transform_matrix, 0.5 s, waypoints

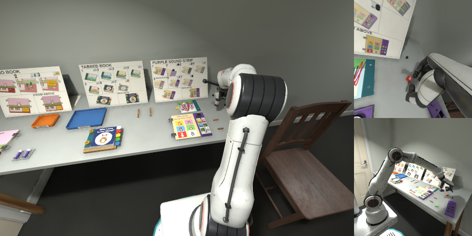R 704 -281 55, 1 2 -100, 80 -60 0, 11, tips 24 44 154, 25 89 156, 9 62 105, -14 57 94, -30 56 84. Base. Camera 22 140 639, 70 -13 -70, -19 -98 0
matrix: 0.598 0.801 0.008 0.704 0.801 -0.598 0.018 -0.281 0.019 -0.004 -1.000 0.055; gripper: 0.011; thumb: 0.024 0.044 0.154; index: 0.025 0.089 0.156; middle: 0.009 0.062 0.105; ring: -0.014 0.057 0.094; little: -0.030 0.056 0.084
base: 0.000 0.000 0.000

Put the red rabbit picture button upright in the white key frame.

matrix: 0.684 0.729 -0.002 0.730 0.729 -0.684 -0.004 -0.307 -0.005 0.001 -1.000 0.010; gripper: 0.010; thumb: 0.025 0.044 0.154; index: 0.024 0.089 0.156; little: -0.031 0.055 0.085
